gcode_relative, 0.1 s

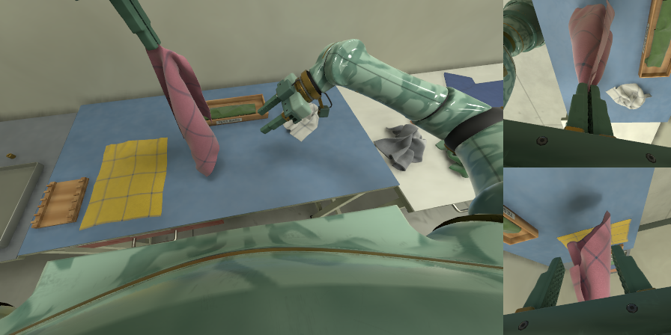R 428 -96 1119, 5 71 -71, -100 6 -1, 58. L 461 116 1316, -7 -23 -97, 96 -29 0, 2. Base. Camera 97 -10 1471, 47 -7 -88, -15 -99 0

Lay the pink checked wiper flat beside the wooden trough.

T1 G91 G1 X1.7 Y2.7 Z-0.3 A0.7 B-0.1 C0.0 S58.3
T2 G91 G1 X0.0 Y0.0 Z0.0 A0.0 B0.0 C0.0 S0.8
